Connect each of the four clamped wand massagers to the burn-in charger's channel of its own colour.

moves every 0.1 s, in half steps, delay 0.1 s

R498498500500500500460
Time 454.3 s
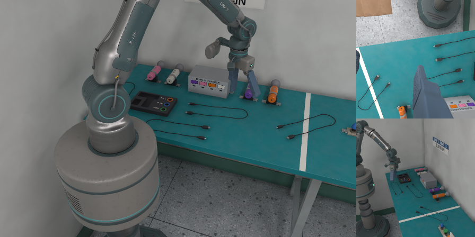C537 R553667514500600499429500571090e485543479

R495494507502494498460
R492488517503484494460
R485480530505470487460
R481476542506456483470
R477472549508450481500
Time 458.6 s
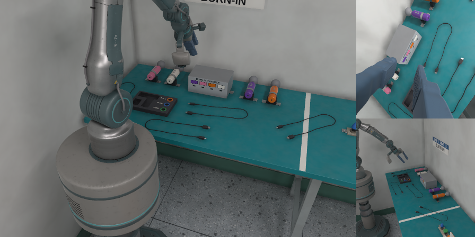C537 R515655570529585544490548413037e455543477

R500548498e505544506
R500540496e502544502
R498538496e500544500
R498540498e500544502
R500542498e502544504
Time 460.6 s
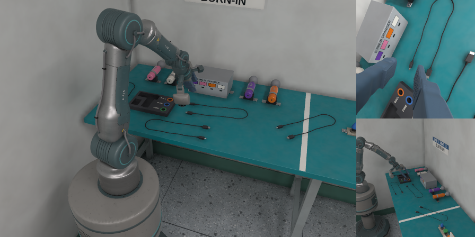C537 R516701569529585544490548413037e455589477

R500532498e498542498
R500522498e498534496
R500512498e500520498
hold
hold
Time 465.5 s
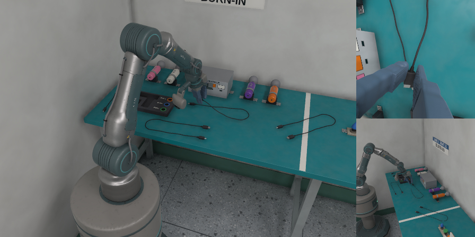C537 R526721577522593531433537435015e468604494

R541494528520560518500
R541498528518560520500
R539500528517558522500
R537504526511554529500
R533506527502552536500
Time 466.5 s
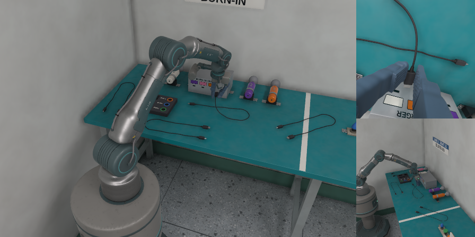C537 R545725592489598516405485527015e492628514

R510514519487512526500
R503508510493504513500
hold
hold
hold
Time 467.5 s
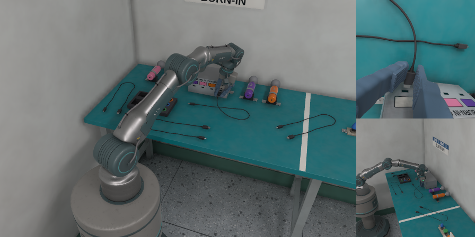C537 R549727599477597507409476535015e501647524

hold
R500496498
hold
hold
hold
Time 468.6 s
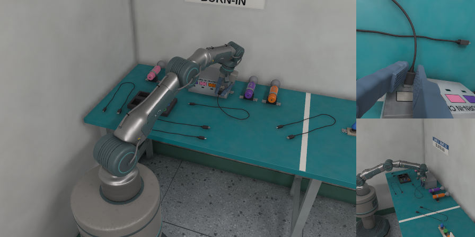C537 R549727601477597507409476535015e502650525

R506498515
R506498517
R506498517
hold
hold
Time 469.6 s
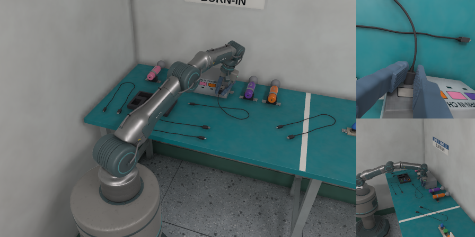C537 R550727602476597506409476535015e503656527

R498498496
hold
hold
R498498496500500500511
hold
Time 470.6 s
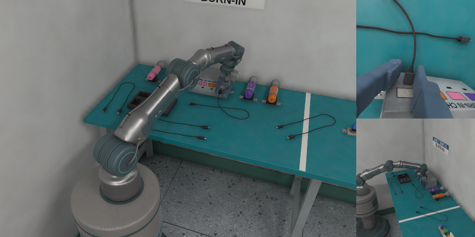C537 R550726602477597507409476535026e502652526

hold
hold
hold
R496476486500498500500
R493456475502492498500
R482450466502474496500
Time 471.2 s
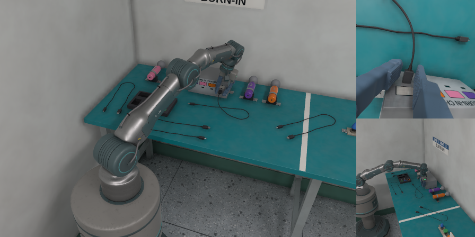C537 R549723601477597506409476533026e501648524

R468464465501454494500
R461480472499440492500
R457486479499436492500
R458494484497434494500
R458498486496434496500
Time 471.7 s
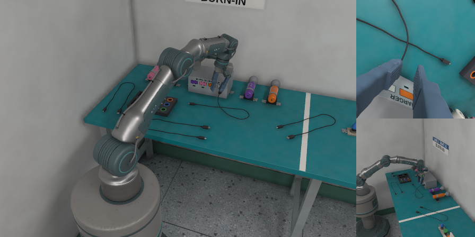C537 R542717595481598499402481494026e494638522

R459500490496432496500
R459502492496432498500
R459504492496434500500
R459508492494434503500
R459508492492434505500
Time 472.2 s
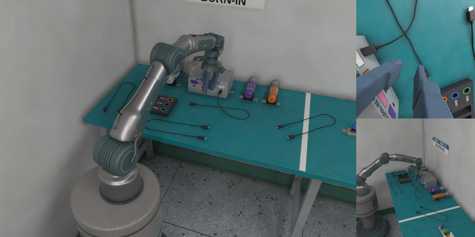C537 R530718592488598485427482435026e485633524

R459510492490434505500
R461516492491436507500
R461520492493440509500
R471522493495454507500
R481520492496472504500
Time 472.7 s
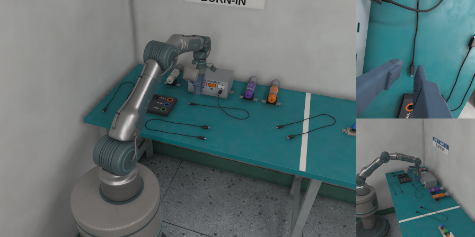C537 R521722591494596474471473408026e480633527

R493512495498488502500
hold
hold
hold
R499516492500500500492
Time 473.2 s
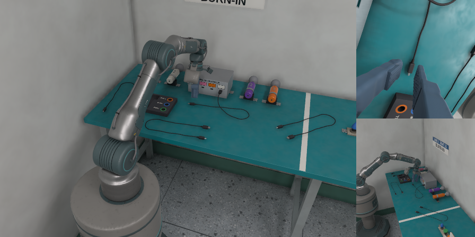C537 R519725591495596472484471406026e479633528

R498536486
R498548484
R498544486
R499532488
R499518492
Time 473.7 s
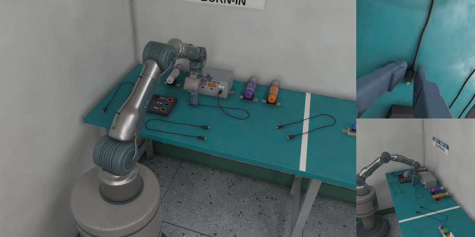C537 R518736588495596471484471406018e480635529

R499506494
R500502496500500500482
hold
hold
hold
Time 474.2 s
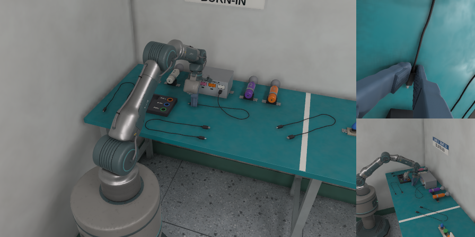C537 R518736587495596471484471406011e480635529

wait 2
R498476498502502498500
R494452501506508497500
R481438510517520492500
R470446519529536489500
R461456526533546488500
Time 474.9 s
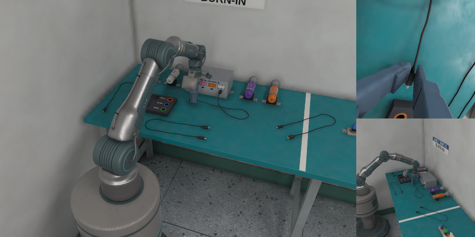C537 R517729589496597477477477406012e477629525

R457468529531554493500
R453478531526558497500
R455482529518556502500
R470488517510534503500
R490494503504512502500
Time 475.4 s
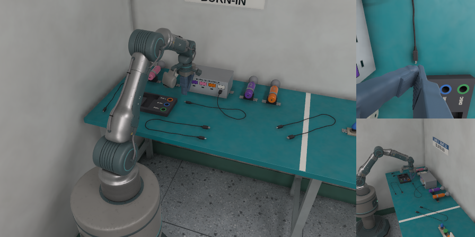C537 R505722597499600502434501425000e469617516

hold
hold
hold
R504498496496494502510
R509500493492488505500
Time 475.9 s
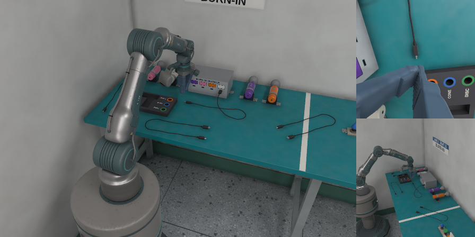C537 R504721597498600504430501428000e469617516

R517504492487480509500
R521506490483474510507
R523506487481470510500
R521506488481470510507
R523506487481470508500
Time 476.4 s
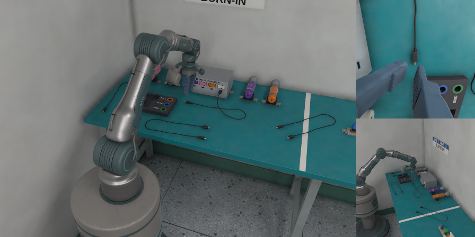C537 R509723596491599489447486416022e475626523

R523506487481472506500
R519502490484478504503
R513500493488484503500
R508498495
hold
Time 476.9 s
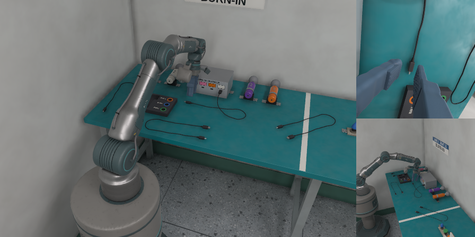C537 R514725594489596473466471410028e479635530

R500498496
hold
R500500496500500500491
R499516494500498500500
R497536490500496500500
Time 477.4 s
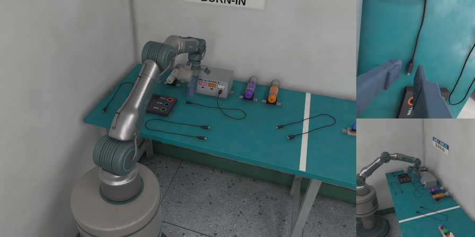C537 R514725593489596473466471411027e479635530

R497546488
R496544486
R497534488
R497520490
R497508494
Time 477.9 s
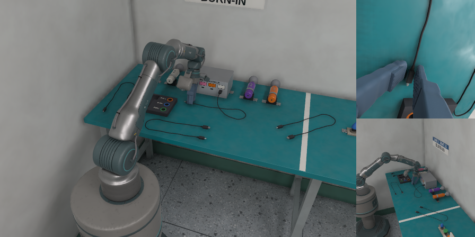C537 R513736591490596472468471410019e479636530

hold
hold
R500502496500498500482
hold
R500502496498500500500
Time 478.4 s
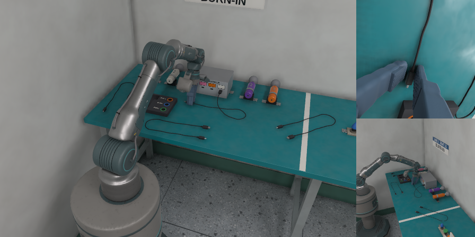C537 R513736591491596473468472409011e479636530

hold
hold
hold
R498476496500502500500
R492450499502508500500
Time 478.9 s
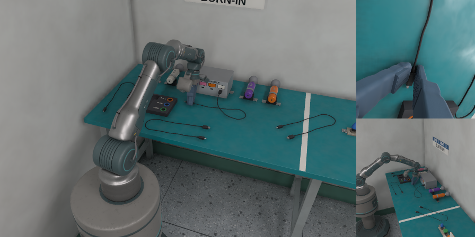C537 R513736591490596472468471410010e479636530

R479434508504524498500
R466440518506540495500
R456454525505552493500
R451466528506558495500
R449478528506560497500
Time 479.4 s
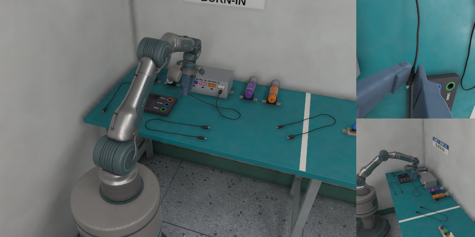C537 R504722596486597481436476427010e474629526

R451484530506562499500
R451488530504562500500
R451492532502562502500
R451496532502562504500
R451500534502562504500
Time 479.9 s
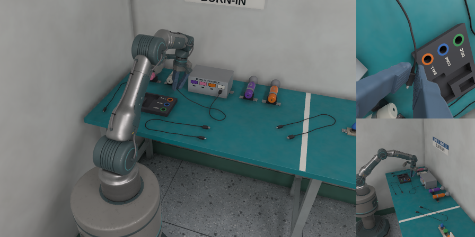C537 R491721605479598493406478473010e470626526

R452502535503560506500
R454506537501560508500
R458512541501560508500
R462518542499554508500
R474520537499540508500
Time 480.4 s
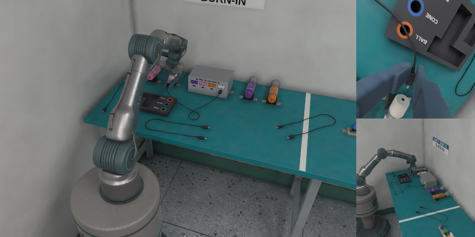C537 R479724616474596505407473524010e466627528

R489518529501524506500
R498508514
hold
R500496498
R500496498
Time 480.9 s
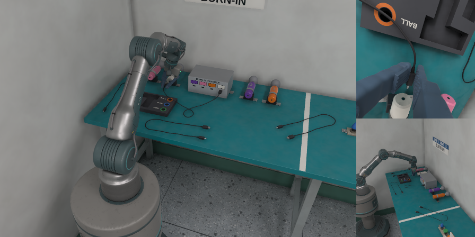C537 R478727620472596508411471534010e467629530

R500496500
R505496508
R510496515
R512498521502498500500
R510498519
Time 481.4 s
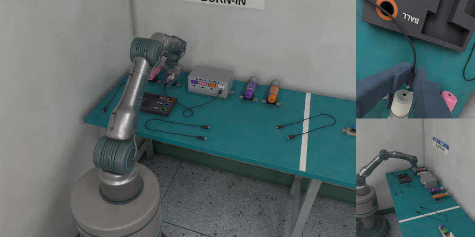C537 R479727623472596508410471533010e468632532

R507496511
hold
hold
hold
hold
R500498498
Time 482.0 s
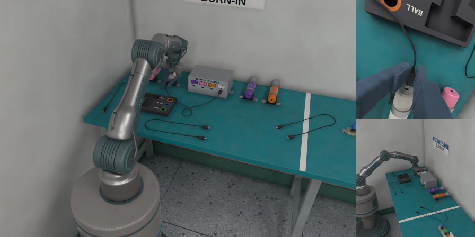C537 R480727625472596509410471533010e468634533

R500498500
R500496504
R503496506
R503496508
R505496510
R505496511
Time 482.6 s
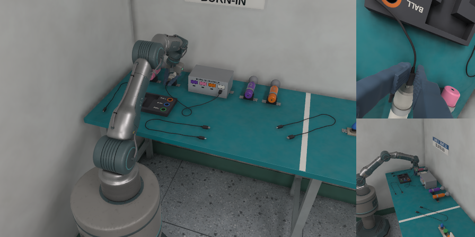C537 R481727626472596508410471533010e468636535

R508496515
R508496517
R508496519
hold
hold
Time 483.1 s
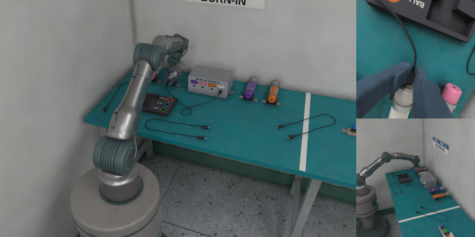C537 R481727628472596507410471534010e469639537

R505496510
R502496504
R500496500
R500496496
hold
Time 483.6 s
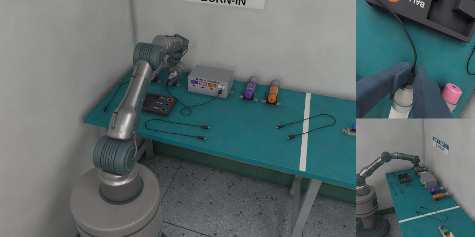C537 R481727628472596508410471533010e469638536

hold
R500496496500500500511
hold
hold
hold
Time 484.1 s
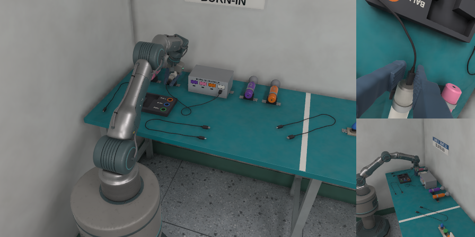C537 R481727628472596508410471533021e469637536

hold
R500492498
R498490500
hold
hold
hold
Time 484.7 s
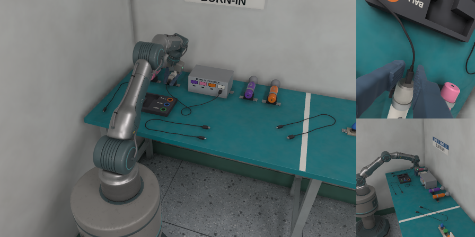C537 R481726628472596508410471533021e469637536

R503472488504502498500
R505450475507504493511
R516442458518514484500
R524452447527524475500
R531460438535530470500
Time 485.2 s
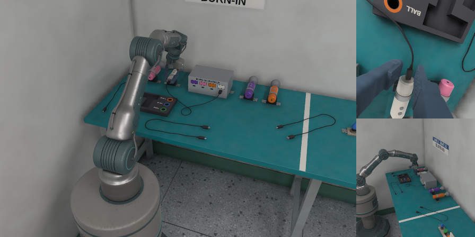C537 R483718623481596519410475537032e464620522

R533468438537534470500
R539476435535536472500
R543480431534538478500
R546482423529542487500
R549486414524544495500
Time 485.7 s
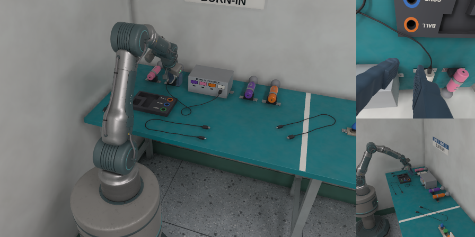C537 R492711608511588547419481555032e457604500

R550490410515542504500
R550494408507542513500
R552498408502544518500
R552502406502544518500
R552506408502544518500
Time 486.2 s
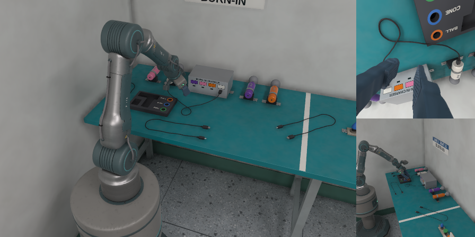C537 R504709585525583550447468578032e455597484

R552510408500544518500
R550514410496542521500
R549518412493542525500
R545522417487540532500
R542526421484538536500
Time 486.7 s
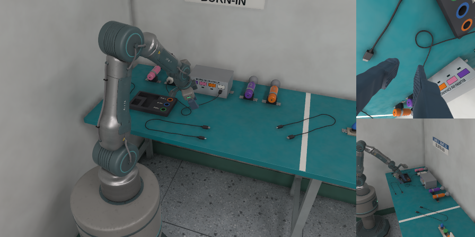C537 R519713559526589538492463593032e457596476

R536532428482536536500
R533538434482532536500
R523540455487522526500
R514536476492512515500
R503520492
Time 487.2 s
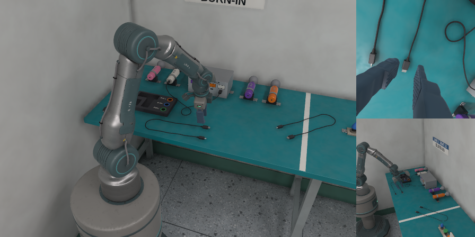C537 R527722544507598521526478594032e468599480

R500506498498502502500
hold
hold
hold
hold
R500516502500500498491
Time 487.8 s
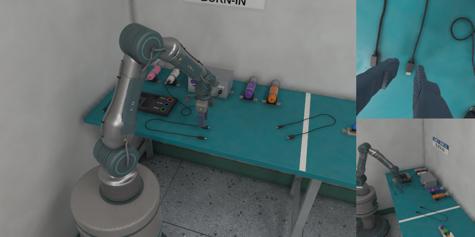C537 R527724543505598520527480594032e469600481

R500536504500498498500
R499548506
R499544508
R499532506
R500520502
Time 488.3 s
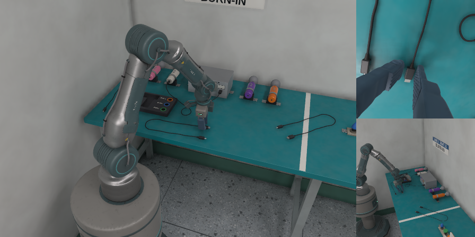C537 R527733545506598519527480594023e473603486

R500508500
hold
hold
R498500500502500500477
hold
hold
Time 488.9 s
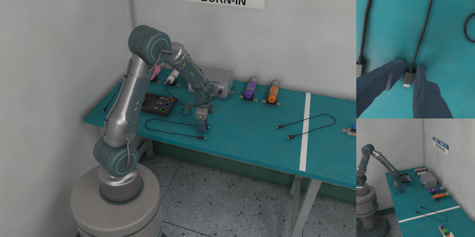C537 R528736545506598520526479594019e475604487

hold
hold
hold
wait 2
R498472500500498500500
R498444504502494496500
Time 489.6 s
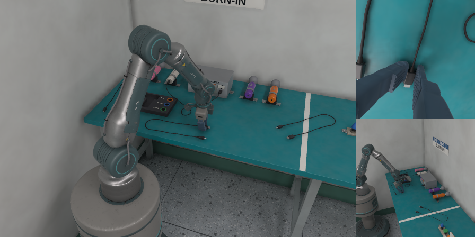C537 R527736545506598520526479594015e475604487

R494424521504486483500
R490422537509476473500
R488434552514468464500
R488450558516464462500
R487464562514460462500
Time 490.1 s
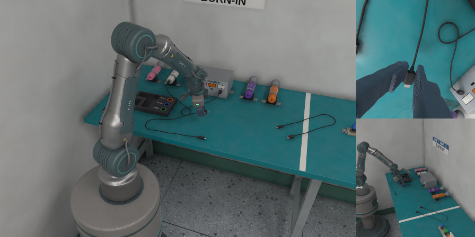C537 R526718556523592532498468595015e462598480

R483470566508458463500
R480478573503454470500
R478484577497452474500
R478492577492452479500
R476496577490452479500
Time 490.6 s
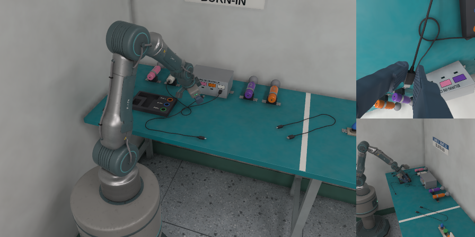C537 R521713575531584544451474583015e460598484

R476502577488452483500
R478506575487452487500
R480512571480452498500
R479518565473454511500
R478520557468458524500
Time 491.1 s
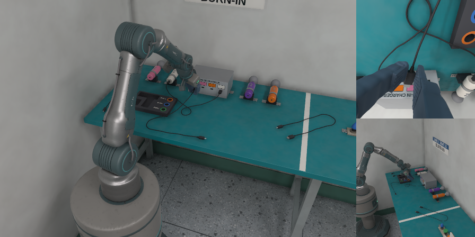C537 R516715593520589542421489561015e463603495

R479522549467460530500
R483526544467464534500
R486532540468468536500
R493532531475476529500
R498528520486486520500
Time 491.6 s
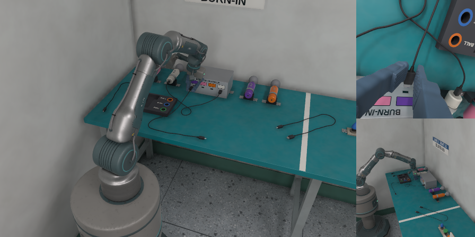C537 R512724606481598512409478536015e479626521

R499516508
R500504500498500502500
R500496498500500500500
hold
hold
